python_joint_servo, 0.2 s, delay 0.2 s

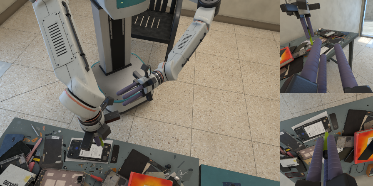R joints 128 32 9 62 -4 -77 24, 718 -492 895, 4 4 -100, 20 98 5, 13. L joints 86 3 67 74 70 -31 38, 615 -341 902, 9 -100 0, -100 -9 2, 38. Torso joints 636. Camera 988 -550 1513, -47 36 -80, 55 84 6
right.servo_j([2.241, 0.552, 0.157, 1.076, -0.074, -1.348, 0.416])
right.gripper.move(0.013)
left.servo_j([1.509, 0.054, 1.166, 1.290, 1.215, -0.549, 0.660])
left.gripper.move(0.038)
torso.move(0.636)

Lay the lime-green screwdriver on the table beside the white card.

right.servo_j([2.299, 0.557, 0.150, 1.164, -0.111, -1.322, 0.476])
right.gripper.move(0.000)
left.servo_j([1.504, 0.052, 1.174, 1.289, 1.221, -0.535, 0.643])
torso.move(0.638)
